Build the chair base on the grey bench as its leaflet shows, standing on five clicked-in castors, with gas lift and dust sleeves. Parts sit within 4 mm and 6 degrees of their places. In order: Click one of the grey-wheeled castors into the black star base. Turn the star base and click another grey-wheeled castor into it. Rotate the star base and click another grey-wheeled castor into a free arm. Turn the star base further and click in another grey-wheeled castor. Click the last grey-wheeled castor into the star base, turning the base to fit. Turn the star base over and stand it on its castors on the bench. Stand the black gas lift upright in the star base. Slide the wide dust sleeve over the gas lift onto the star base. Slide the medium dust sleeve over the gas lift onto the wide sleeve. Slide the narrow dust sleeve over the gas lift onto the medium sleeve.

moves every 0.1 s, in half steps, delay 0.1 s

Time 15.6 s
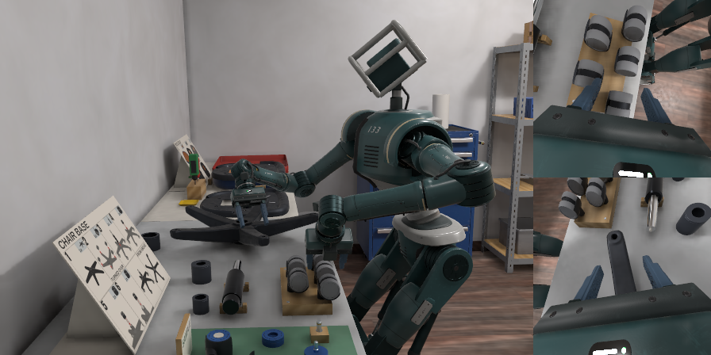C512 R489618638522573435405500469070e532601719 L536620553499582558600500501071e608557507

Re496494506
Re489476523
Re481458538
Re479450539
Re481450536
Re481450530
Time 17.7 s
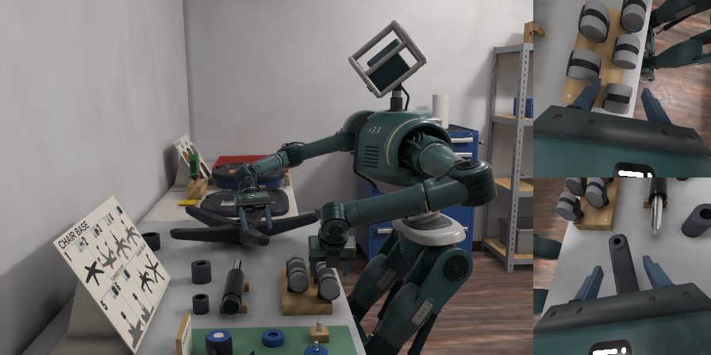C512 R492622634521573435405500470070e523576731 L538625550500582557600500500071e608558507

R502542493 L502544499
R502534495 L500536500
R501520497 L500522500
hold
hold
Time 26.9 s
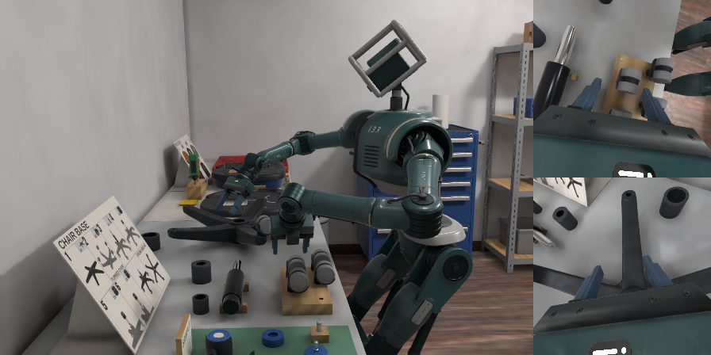C512 R458615676446573458438500579070e537566755 L516618570499582558600499504071e588574512

R449500573500564500500e491502492 L509508471
R451500572500564500500e487506487
R453500571500564500500e483510481 L500500500
R454500571500564500500e479510476
R457502572500564500500e476508472
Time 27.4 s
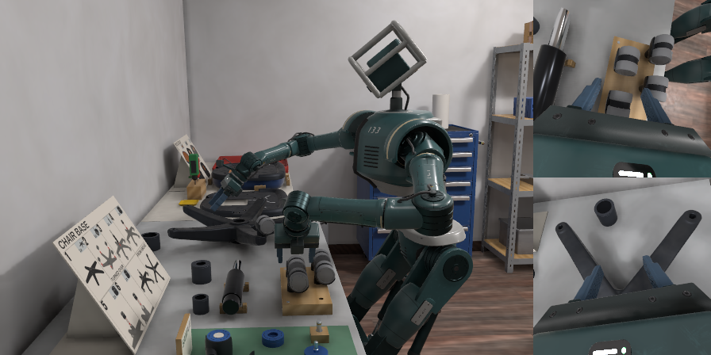C512 R446615693433573490485500599070e535567752 L518620565500582557600500500071e590574511

R457500572500562500500
R459500571500562500500
R460500569500562500500
R468500560500554500500
R474500547500542500500
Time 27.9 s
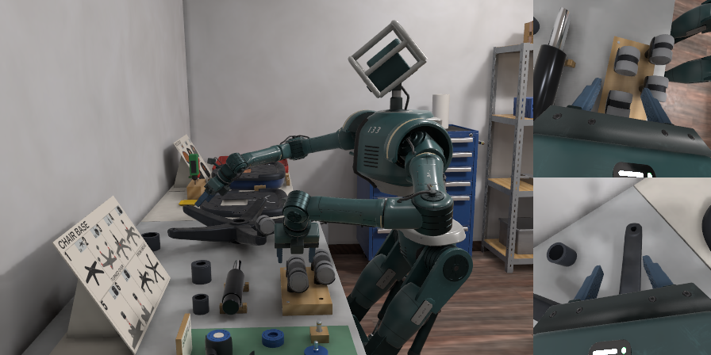C512 R435616711438573528541500591070e528569743 L518620565500582557600500501071e589574511

R486500528500524500500
R495500510
hold
hold
hold
R491524503500502500500 L505502490
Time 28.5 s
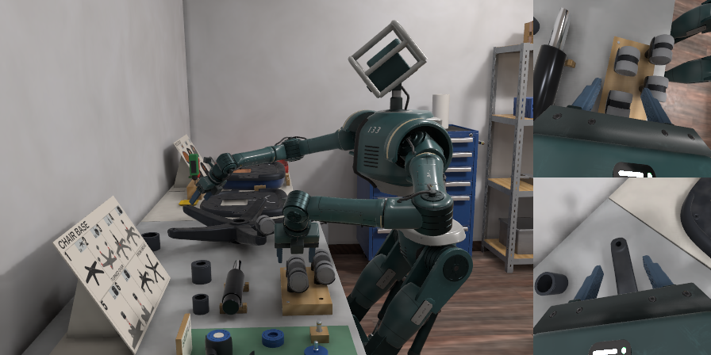C512 R431615718445573540558500581070e524570738 L518620565500582557600500501071e589574511

R484548508500504500500 L510508480500502500500
R482562508 L509530482
R486558507500502500500 L504550492
R489552506 L500558500
R493544504 L500552500
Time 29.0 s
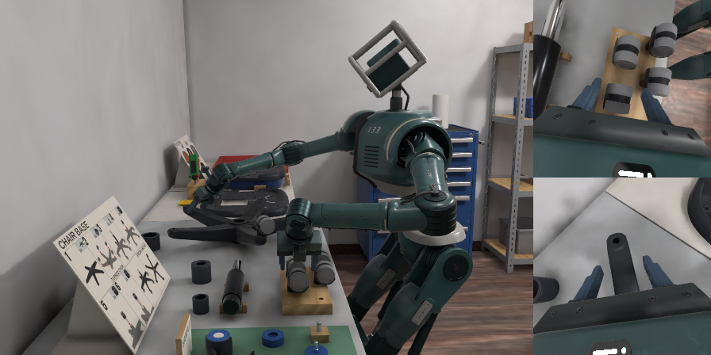C512 R428626719446573541560500580070e523574733 L519625562500582557600500500071e591574511

R497526503 L500544500
R501510502501500502460 L500538500500500500460
R500500500501500502460 L500522500500500500460
R500500500500500500460 L502508499500500500460
R500498500500500500460 L500500500498500501460
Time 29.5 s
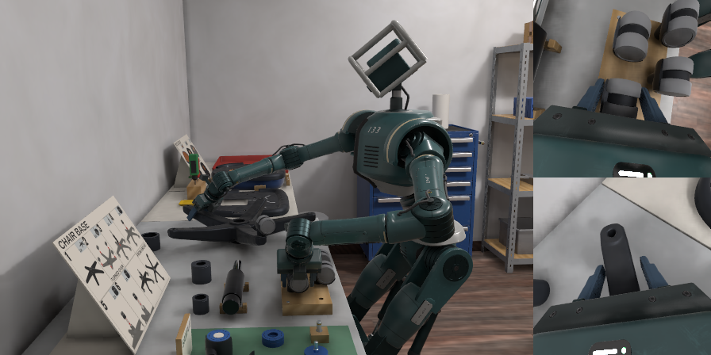C512 R427632720445573541560500580057e523577731 L519636562500582558600500500058e591578513

R500500500500500500460 L500500500498500501490
R500498500500500500490 L500500500500500500490
R498498494500498500490 L502496499500500500490
R485498474500484500490 L502476499
R469500445500468500500 L504450499
